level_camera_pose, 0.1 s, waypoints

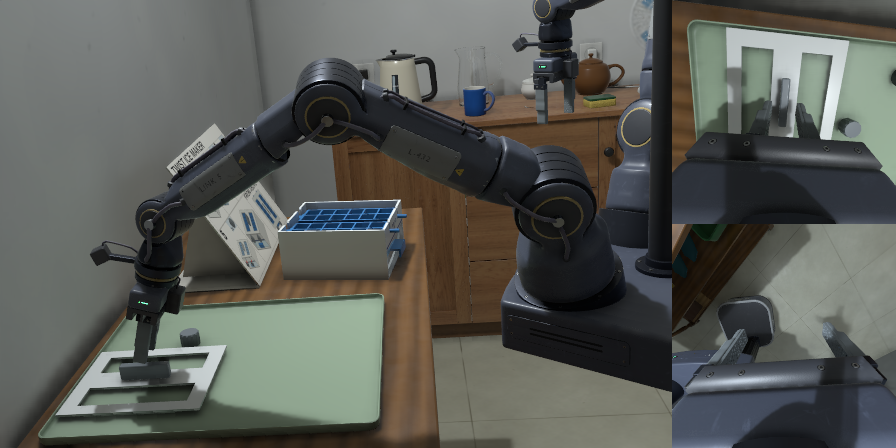R 438 357 1706, 0 100 0, 66 0 75, 110. L -355 546 1133, -31 95 3, 7 0 100, 34. Base. Camera 612, -3 31 95, 100 10 0
R610589676500600500566500575110 L411637533469595503507500600034 B500500500

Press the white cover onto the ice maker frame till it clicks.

R610589677 L410645533469595503507500600034 B500500499
